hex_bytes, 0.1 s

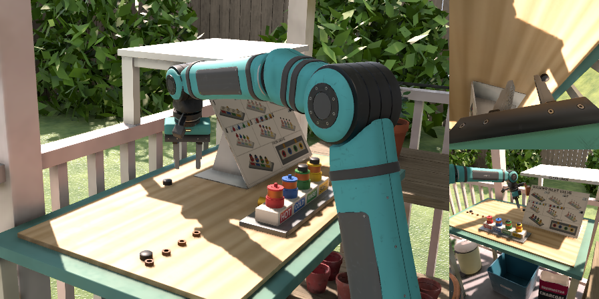R -84 431 1376, -1 98 22, -100 1 -5, 42. Base. Camera 517, 1 27 96, 100 -2 0

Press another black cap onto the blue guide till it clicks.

77A8C785184A7E79459F3800800800
